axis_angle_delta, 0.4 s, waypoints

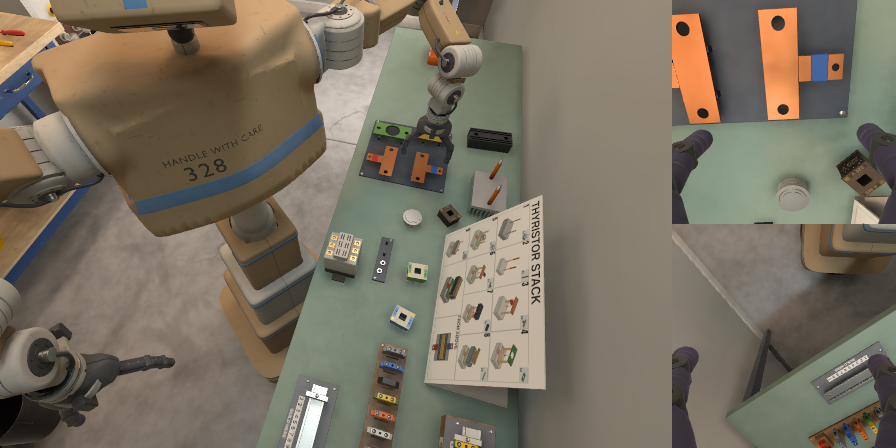R 314 -352 290, 0 0 -100, 0 100 0, 126, tips 0 -74 146, 0 74 147. L 125 528 114, 0 0 -100, 78 63 0, 112, tips 0 64 146, 0 -64 146. Base. Camera 567 -106 918, -43 29 -86, 57 82 -1

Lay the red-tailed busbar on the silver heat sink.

right position: 0.0 0.0 0.0; rotation: 0.60 -0.80 -0.04 0.1
left position: -13.1 -5.1 -4.1; rotation: 0.09 0.81 -0.58 0.1; gripper: 11.2; thumb: 0.0 0.0 0.0; index: 0.0 0.0 0.0
base: 0.0 0.0 0.0
